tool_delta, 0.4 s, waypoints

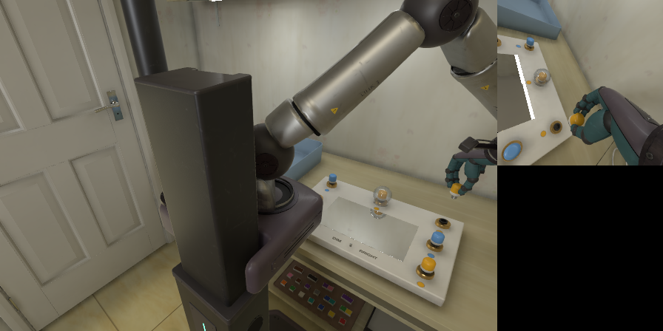R 546 438 600, 0 100 0, 4 0 100, 18, tips 15 28 124, 24 61 125, 6 62 125, -10 43 56, -22 41 51. Base. Camera 606, -3 49 87, 100 5 0

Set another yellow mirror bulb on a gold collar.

R500500545501500500486t502514496i499494498m501494497r500500500l501499501 B500500500
